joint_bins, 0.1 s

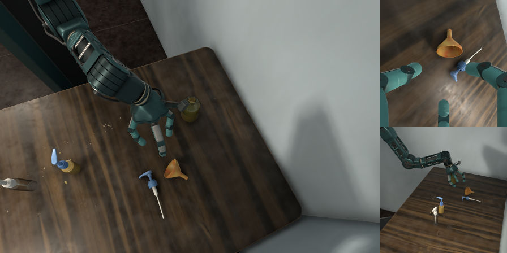R joints 32 25 85 27 -92 70, 554 -265 100, 35 -43 -83, -33 -89 32, 74, tips 0 -46 152, 39 23 152, -39 23 152. Torso joints 664. Camera 662 -399 685, -6 34 -94, 93 36 7

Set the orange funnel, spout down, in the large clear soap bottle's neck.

122 139 107 121 138 130 120 128 132 128 123 125 127 134 125 127 128
